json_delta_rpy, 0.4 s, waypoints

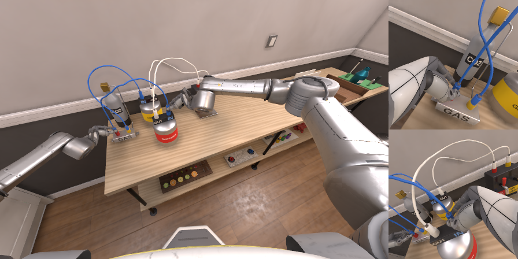R 690 99 244, 4 83 -56, 99 -9 -6, 4, tips 16 36 134, 18 62 135, 7 49 67, -11 47 60. L 693 458 86, 64 -52 -57, -64 -76 -2, 4, tips 16 -35 134, 17 -62 136, 7 -49 67, -11 -47 60. Base. Camera 134 -3 664, 68 -4 -73, -5 -100 0

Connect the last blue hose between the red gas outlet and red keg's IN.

{"right": {"position": {"x": 0.0, "y": 1.3, "z": -10.2}, "rotation": {"roll": -0.3, "pitch": 0.2, "yaw": 0.0}, "grip": 0.00, "thumb": {"thumb_x": 7.9, "thumb_y": 40.3, "thumb_z": -19.8}, "index": {"index_x": 7.7, "index_y": -38.3, "index_z": -22.1}, "middle": {"middle_x": -0.1, "middle_y": 0.6, "middle_z": -0.8}, "ring": {"ring_x": 0.0, "ring_y": 0.0, "ring_z": 0.1}}, "left": {"position": {"x": -0.1, "y": 0.0, "z": -8.4}, "rotation": {"roll": 0.0, "pitch": 0.3, "yaw": 0.0}, "grip": 0.00, "thumb": {"thumb_x": 8.9, "thumb_y": -40.6, "thumb_z": -19.9}, "index": {"index_x": 9.4, "index_y": 39.0, "index_z": -22.9}, "middle": {"middle_x": 0.0, "middle_y": 0.0, "middle_z": 0.1}, "ring": {"ring_x": 0.0, "ring_y": 0.0, "ring_z": 0.1}}, "base": {"forward": 0.1, "left": 0.2, "turn_left": 0.0}}
